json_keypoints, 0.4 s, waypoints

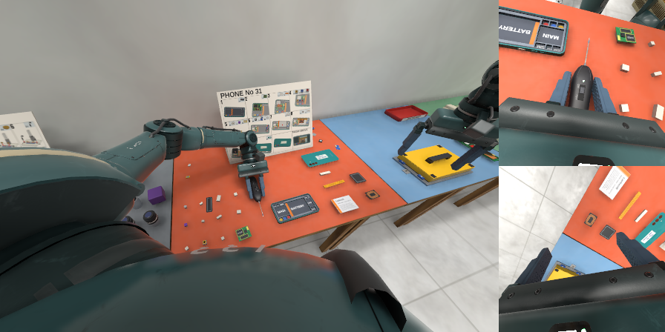R 616 -234 234, 0 0 -100, 0 100 0, 110. L 423 180 15, -57 -50 -65, -66 75 0, 36. Base. Head 28 47. Camera 99 38 549, 60 32 -73, 47 -88 0
{"right": {"points": [616.1, -233.9, 354.3, 616.0, -299.3, 234.5, 615.9, -169.3, 234.0]}, "left": {"points": [491.6, 240.0, 93.5, 404.8, 200.7, 15.4, 441.9, 158.7, 15.5]}, "base": [0.0, 0.0, 0.000], "head": [0.493, 0.820]}

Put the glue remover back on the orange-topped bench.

{"right": {"points": [616.5, -233.8, 354.2, 616.3, -299.2, 234.5, 616.2, -169.2, 234.0]}, "left": {"points": [486.6, 235.8, 98.8, 399.2, 204.5, 15.5, 444.1, 153.4, 15.3]}, "base": [-0.1, -0.2, 0.000]}
